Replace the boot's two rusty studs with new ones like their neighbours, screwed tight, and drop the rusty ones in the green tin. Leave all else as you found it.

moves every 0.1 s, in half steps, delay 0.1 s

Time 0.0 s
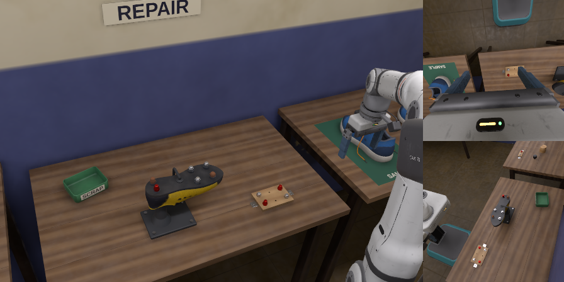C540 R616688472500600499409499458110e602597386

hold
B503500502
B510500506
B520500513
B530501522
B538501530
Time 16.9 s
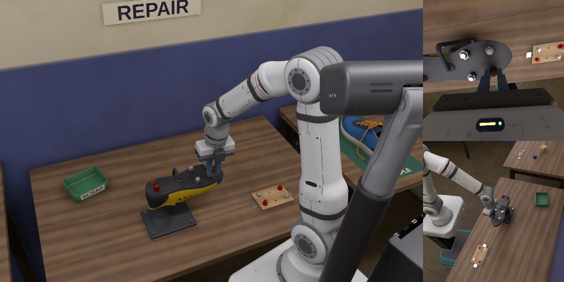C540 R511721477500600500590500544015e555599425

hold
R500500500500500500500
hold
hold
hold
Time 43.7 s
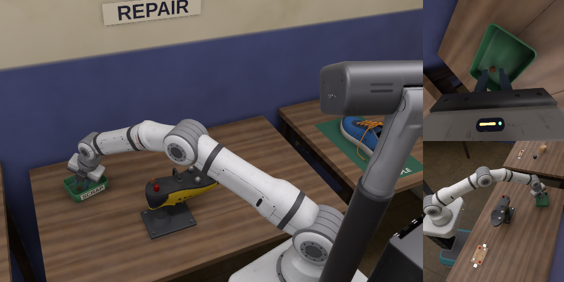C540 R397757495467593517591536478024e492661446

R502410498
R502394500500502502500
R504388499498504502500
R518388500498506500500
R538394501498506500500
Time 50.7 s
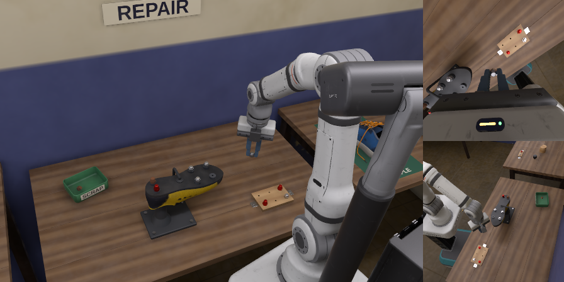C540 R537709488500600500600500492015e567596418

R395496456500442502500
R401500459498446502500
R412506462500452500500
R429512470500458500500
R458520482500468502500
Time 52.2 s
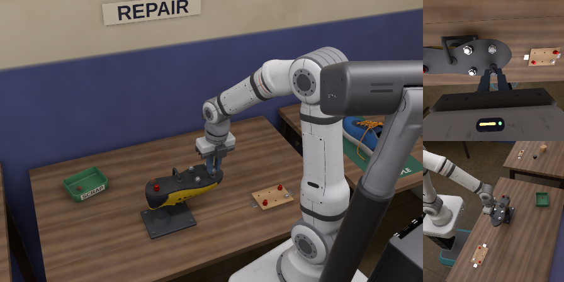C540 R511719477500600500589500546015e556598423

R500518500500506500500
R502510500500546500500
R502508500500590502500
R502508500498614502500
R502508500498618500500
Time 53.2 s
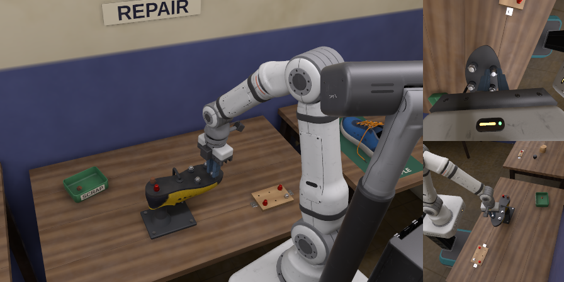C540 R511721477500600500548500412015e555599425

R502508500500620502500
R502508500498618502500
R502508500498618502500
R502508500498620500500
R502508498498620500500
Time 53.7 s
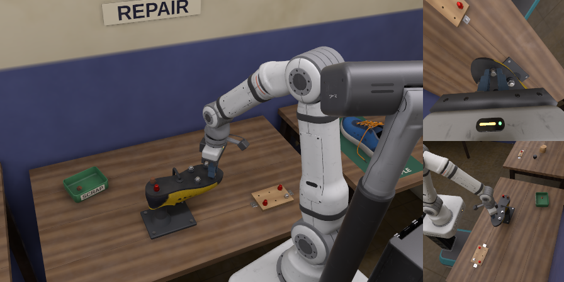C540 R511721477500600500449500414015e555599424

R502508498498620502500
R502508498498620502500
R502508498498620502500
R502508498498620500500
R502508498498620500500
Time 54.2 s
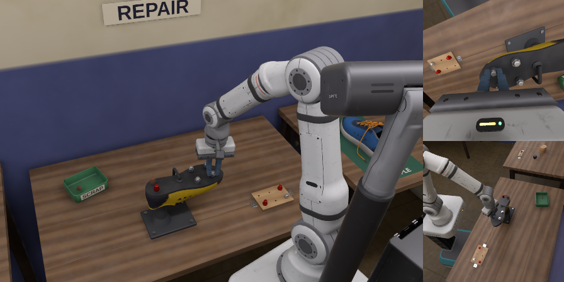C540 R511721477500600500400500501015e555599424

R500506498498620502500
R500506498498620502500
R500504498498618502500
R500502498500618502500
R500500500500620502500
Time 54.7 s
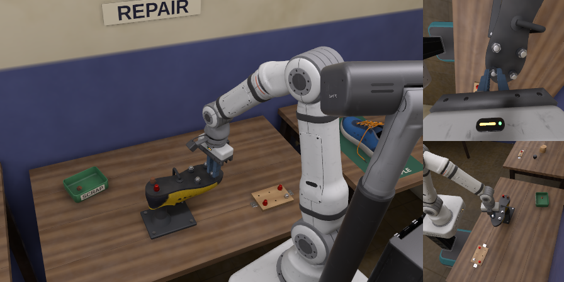C540 R511721477500600500450500587015e555599424

R500500500500620502500
R500498500498620502500
R500496500500618502500
R500496500500610502500
R500494500500572500500
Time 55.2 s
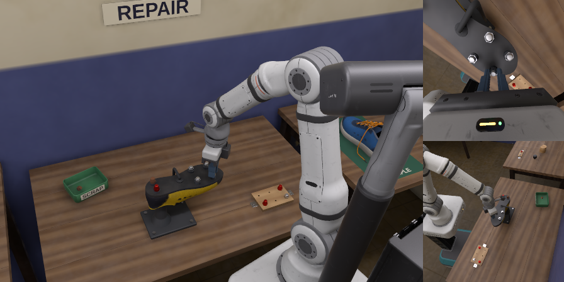C540 R511721477500600500549500587015e555599424

R500494500500530500500
hold
hold
R500500500500500500500
hold
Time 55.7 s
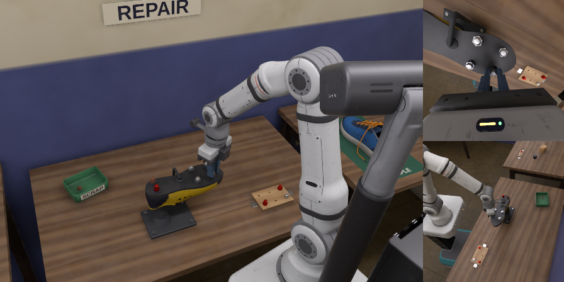C540 R511721477500600500560500580015e555599425

hold
hold
R500500500500500500510
R500500500500500500509
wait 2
R500500498500496500500
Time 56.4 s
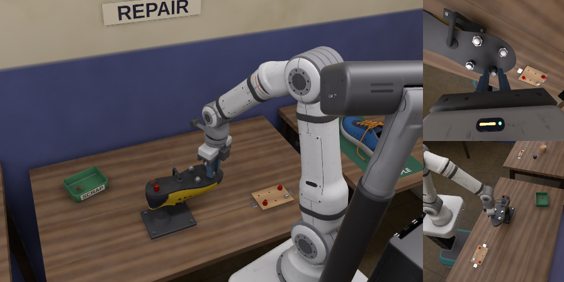C540 R511721477500600500560500580024e555599425

R500498500500464500500
R500496500500420500500
R500496500502394500500
R500498500502388500500
R502500500500386500500
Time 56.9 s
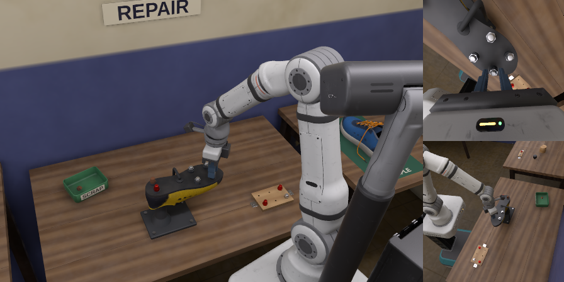C540 R511720477500600500519500598024e556599424

R502500500500386498500
R500500500500386498500
R500500500500386500500
R500502500500386500500
R500502500500386500500
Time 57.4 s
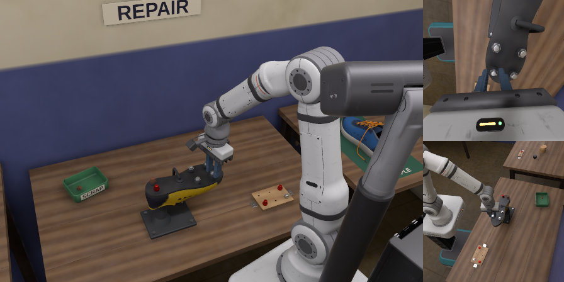C540 R511720477500600500421500561024e556599424

R500500500502386498500
R500500500502386498500
R500500500500386498500
R500500500500386500500
R500500500500386500500
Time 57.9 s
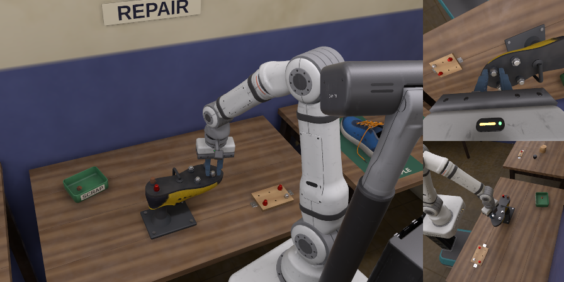C540 R511721477500600500403500475024e555599424

R500500500500386500500
R500500500502386498500
R500500500502386498500
R500500500502386498500
R500500500500386500500
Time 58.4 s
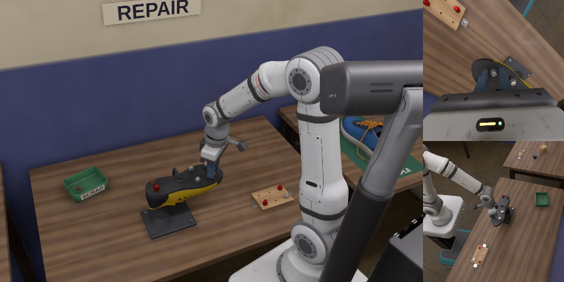C540 R511721477500600500479500402024e555599424

R500500500500386500500
R502500500500386498500
R500500500502386498500
R500500500502386500500
R500500500500386500500
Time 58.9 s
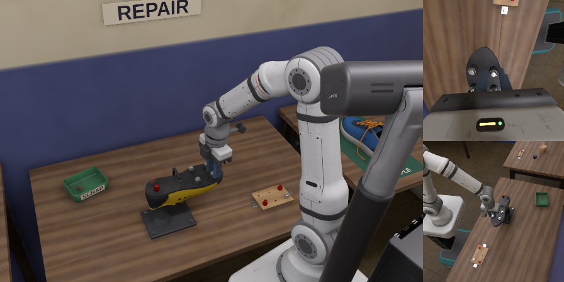C540 R511721477500600500564500423024e555599425

R502500500500388498500
R500500500500422498500
R500500500500464500500
hold
R500500500
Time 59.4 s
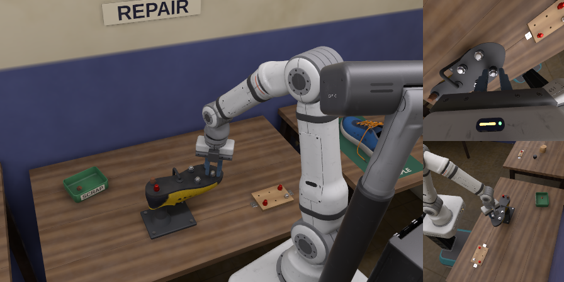C540 R511721477500600500599500489024e555599425

R500500500500502500476
hold
hold
hold
hold
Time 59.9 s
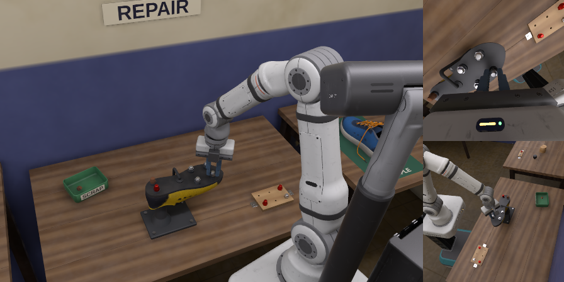C540 R511721477500600500599500488016e555599425

hold
R500500500500502500500
R500500500500536500500
R500500500500578500500
R500500500500606500500
R500500500500614502500
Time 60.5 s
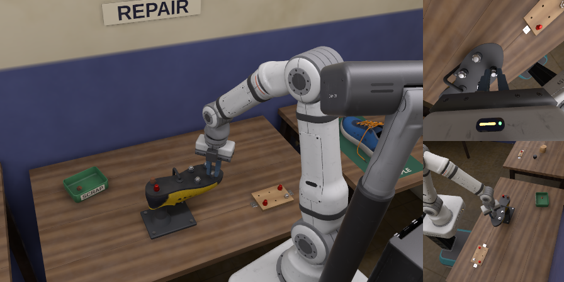C540 R511721477500600500589500454015e555599425

R500500500500614502500
R500500500500614502500
R500500500498614502500
R500500500498614502500
R500500500500614502500
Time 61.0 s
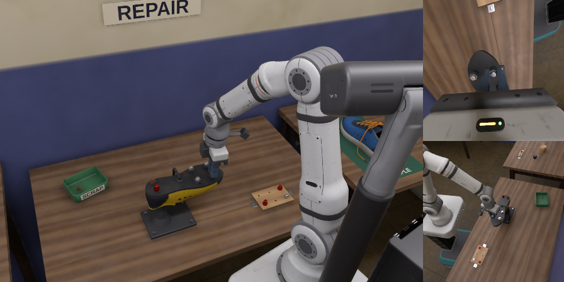C540 R511721477500600500509500400015e555599425

R500500500500614500500
R500500500500614502500
R500500502500614502500
R500500502500614502500
R500500502500614502500
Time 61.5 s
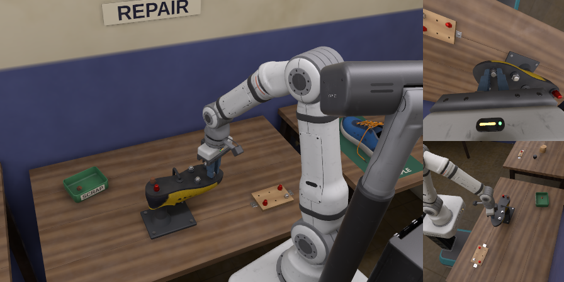C540 R511721477500600500427500431015e555599425

R500500502500614502500
R500500502500614502500
R500500502500616502500
R502500502500616500500
R502500502500614500500
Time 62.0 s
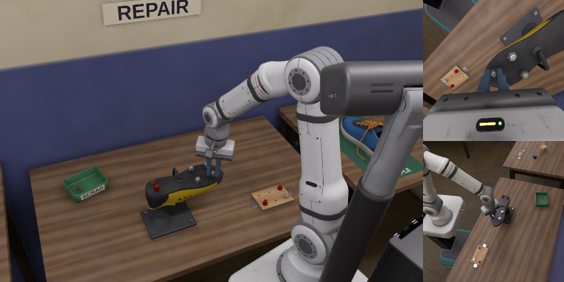C540 R511721477500600500406500535015e555599425

R502500502500614502500
R502500502500614502500
R502500502500614500500
R502500500500614500500
R502500500500614502500
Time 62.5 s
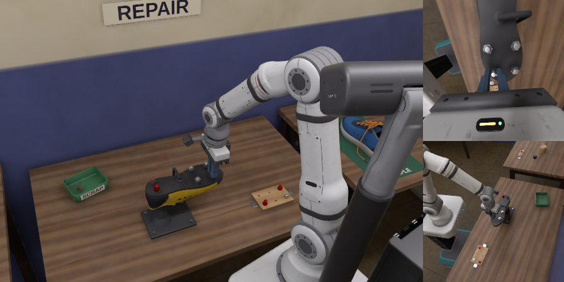C540 R511721477500600500479500598015e555599425

R502500500500614502500
R502500500498612500500
R502500500500578500500
R502500500500534500500
hold
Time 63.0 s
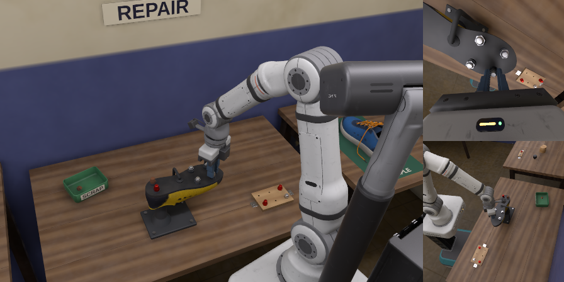C540 R511721477500600500559500580015e555599425

hold
R502500500500500500510
R502500500500500500509
hold
hold
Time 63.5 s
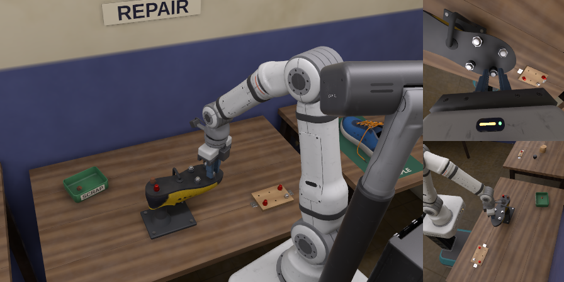C540 R511721477500600500560500580024e555599425

R500498500500482500500
R500498500500442500500
R500500500502406500500
R500500500502388500500
R500500498500386498500
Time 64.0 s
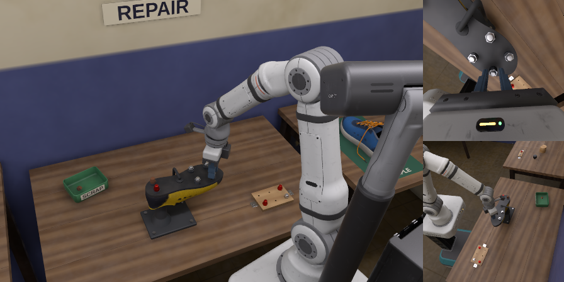C540 R511721477499600500509500600024e555599425

R500500500500386498500
R500500500500386500500
R500500500500386500500
R500498500502386500500
R500500500502386498500
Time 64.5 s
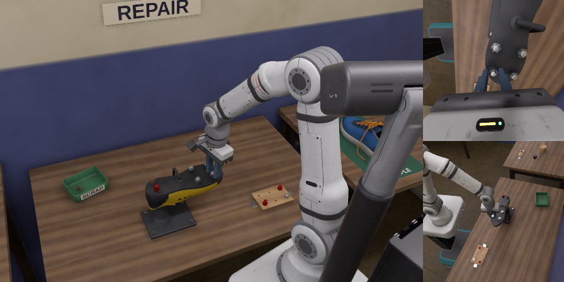C540 R511721477500600500427500568024e555599425

R500500500500386498500
R500500500500386498500
R500500500500386500500
R500500498500386500500
R500500500500386500500
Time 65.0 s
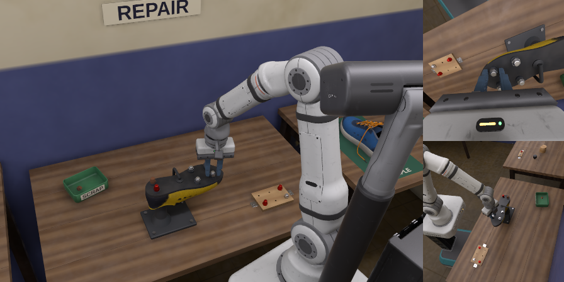C540 R511721477500600500406499465024e555599425

R500500500502386498500
R500498500502386498500
R500498500502386498500
R500500500500386500500
R500500500500386500500
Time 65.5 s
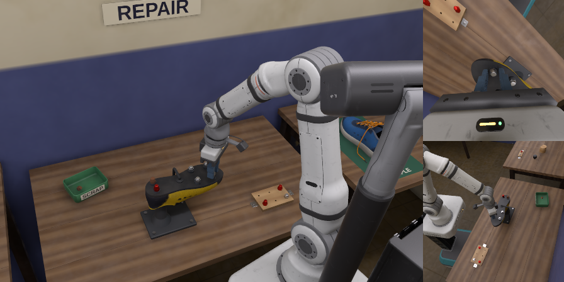C540 R511721477500600500479500402024e555599425

R500500500500386498500
R500500500502386498500
R500500500502386500500
R500498500500386500500
R500498500500386498500
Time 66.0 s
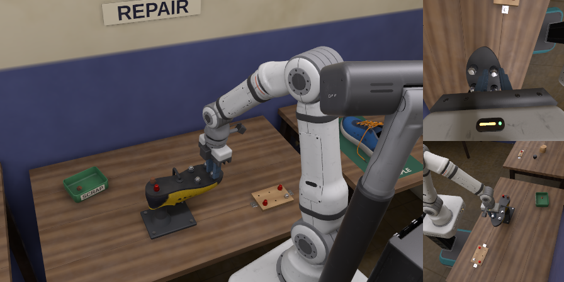C540 R511721477499600500572500430024e555599425

R500500500500386498500
R500500500502402500500
R500500500500444500500
hold
R500500500500498500500
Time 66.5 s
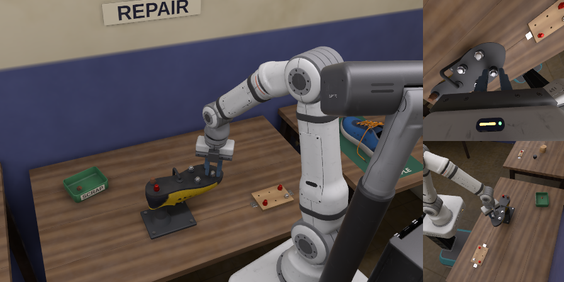C540 R511721477500600500599500488024e555599425

hold
hold
R500500500500500500476
hold
hold
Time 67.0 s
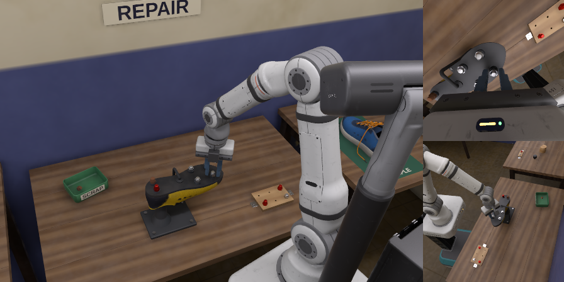C540 R511721477500600500599500488021e555599425

hold
hold
hold
R500500500500518500500
R500500500500558500500
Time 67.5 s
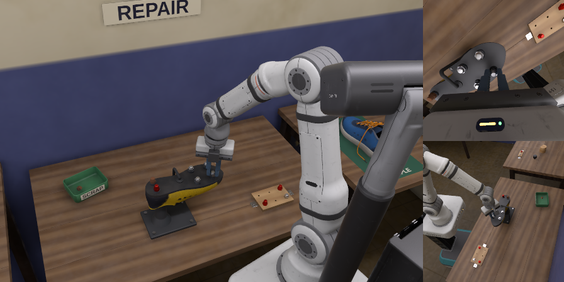C540 R511721477500600500599500484015e555599425

R500500500500594500500
R500500500500612502500
R500500500500614502500
R500500500498614502500
R500500500498614502500
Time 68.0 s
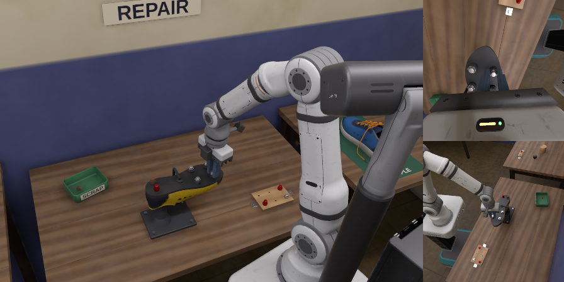C540 R511721477500600500547500412015e555599425

R498500500498614502500
R498500500500614500500
R498500500500614502500
R498500500500614502500
R500500500500614502500
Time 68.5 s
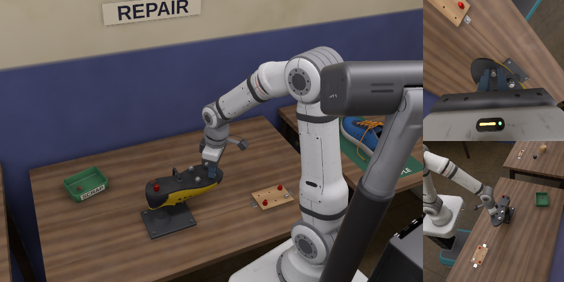C540 R511721477500600500451500413015e555599425

R500500500500614502500
R500500502500614502500
R500500502500614502500
R500500502500614502500
R500500502500614502500
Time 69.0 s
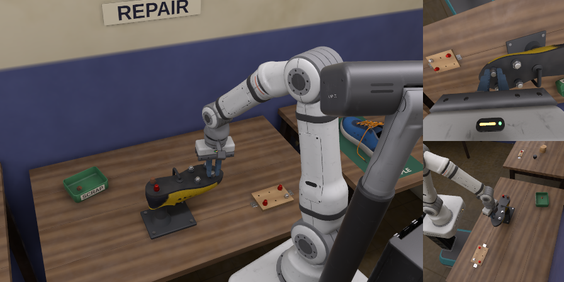C540 R511721477500600500400500495015e555599425

R500500502500614502500
R500500502500614502500
R500500502500614502500
R500500502500616502500
R500500500500616502500
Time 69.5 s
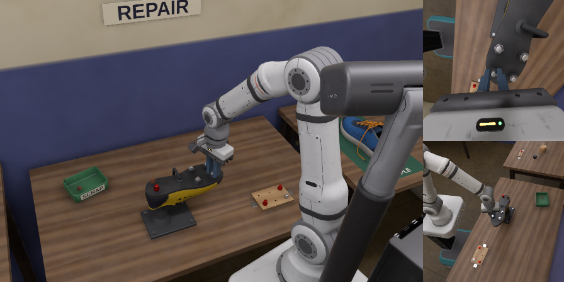C540 R511721477500600500442500582015e555599425

R500500500500614502500
R500500500500614500500
R500500500500614500500
R500500500500614502500
R500500500500598502500
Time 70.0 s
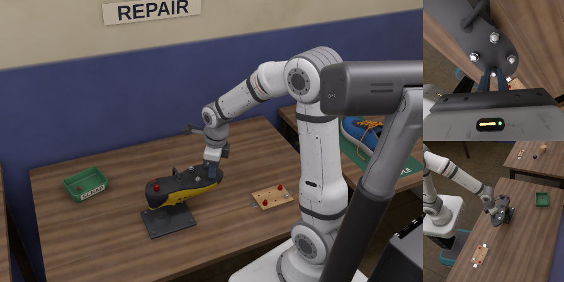C540 R511721477500600500538500592015e555599425

R500500500500556502500
hold
R500500500500502500500
hold
hold
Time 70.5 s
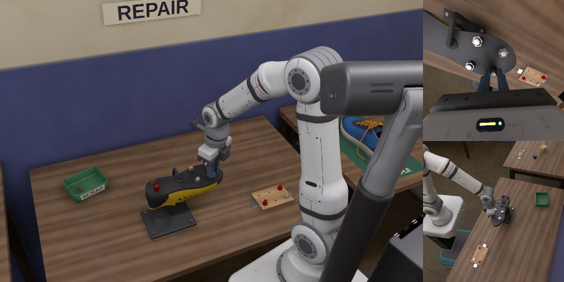C540 R511721477500600500560500580015e555599425

R500500500500500502510
R500500500500500500508
hold
hold
R500500500500484500500
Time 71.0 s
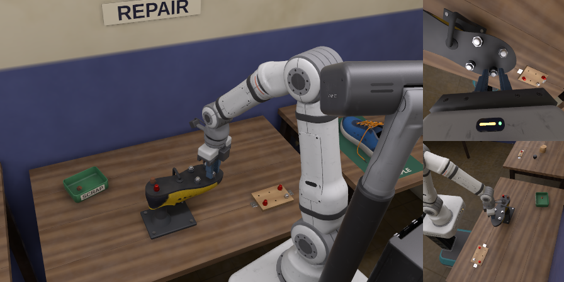C540 R511721477500600500560500580023e555599425

R500498500500442500500
R500498500500404500500
R500500500502388500500
R500500500502386500500
R500500500500386500500
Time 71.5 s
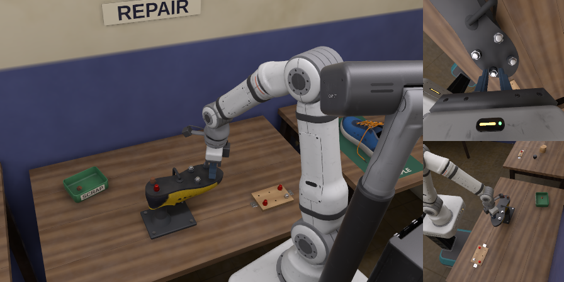C540 R511721477500600500498500600023e555599425

R500500500500386498500
R502500500500386498500
R500500498500386500500
R500500500500386500500
R500500500502386500500
